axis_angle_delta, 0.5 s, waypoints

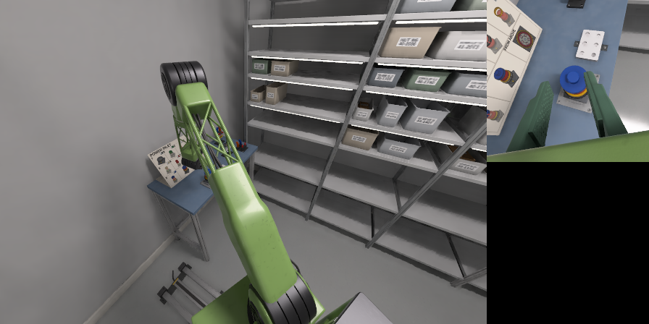R 922 -114 225, 59 -44 -67, -60 -80 0, 41. Base. Camera 13 148 939, 66 -43 -61, -54 -84 0

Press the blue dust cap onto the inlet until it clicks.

position: -0.2 0.2 0.3; rotation: -0.23 0.84 -0.49 0.1
base: 0.0 0.0 0.0
